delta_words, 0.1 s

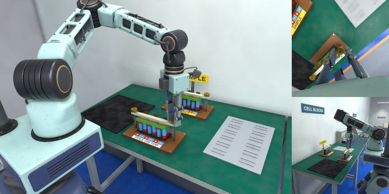R 80 401 637, 0 100 0, 42 0 -91, 35. Base. Camera 1300, -3 44 90, 100 6 0

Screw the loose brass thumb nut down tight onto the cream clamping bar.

R up 1 ccw 30 B500500500
